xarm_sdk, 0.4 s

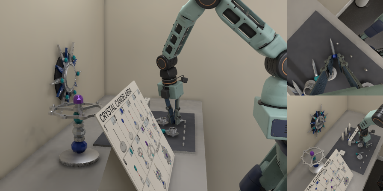R 415 -204 832, -14 -22 -97, -85 52 1, 18. Base. Camera 338 1184 1268, 15 -96 -23, -99 -16 2
arm.set_servo_cartesian([415.5, -203.7, 832.4, 179.7, -15.0, -121.2])
arm.set_gripper_position(114)
base.move(0.0, 0.0, 0.0)

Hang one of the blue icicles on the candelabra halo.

arm.set_servo_cartesian([415.5, -203.8, 842.9, 179.8, -15.0, -121.2])
arm.set_gripper_position(78)
base.move(0.0, 0.1, 0.0)
